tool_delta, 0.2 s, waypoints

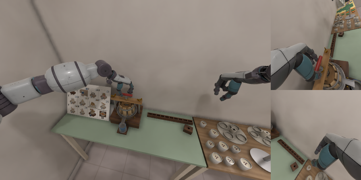R 454 342 392, -1 100 0, 1 0 100, 11, tips 22 36 153, 23 80 155, 8 54 93. L -73 467 557, 1 100 2, -88 1 -48, 41, tips 23 -27 153, 34 -90 155, 9 -86 154. Base. Head 6 38. Camera 746, 0 62 79, 100 0 0

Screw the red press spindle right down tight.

R500500500500500500501t500499500i500500500m500500500 L499499500500500511485t497497499i500502499m500500500 B500500500
